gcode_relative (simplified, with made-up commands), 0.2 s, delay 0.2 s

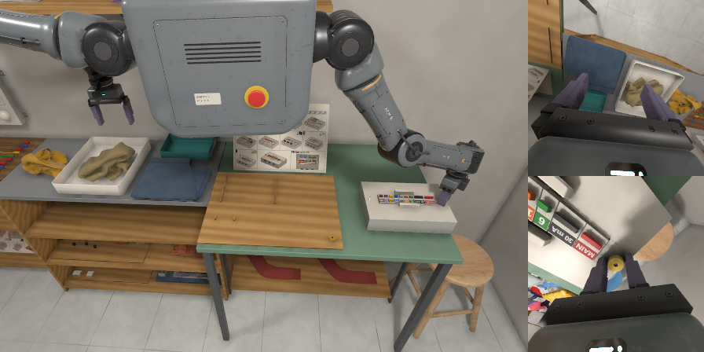R 174 -729 79, 1 0 -100, 71 -71 1, 34. L 310 436 378, 0 0 -100, 0 100 0, 94. Base. Camera -668 -65 926, 77 0 -64, -2 -100 -3

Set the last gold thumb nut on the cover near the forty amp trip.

T1 G91 G1 X-0.3 Y0.9 Z15.1 A0.0 B0.0 C0.5 S33.8
